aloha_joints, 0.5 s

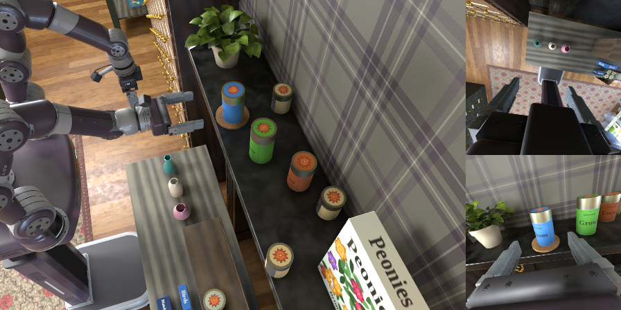R joints -28 -10 36 112 -144 47 -23, 555 -50 1418, 99 4 -12, 4 -100 -1, 94. L joints 0 11 -4 124 0 48 0, 394 189 1271, 0 0 -100, 0 -100 0, 94. Torso joints 920. Camera 461 -718 2215, 16 52 -84, 96 -29 0
[0.000, 0.186, -0.064, 2.172, 0.000, 0.832, 0.000, 1.00, -0.482, -0.173, 0.629, 1.951, -2.518, 0.825, -0.397, 1.00, 0.920]

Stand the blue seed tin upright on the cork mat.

done
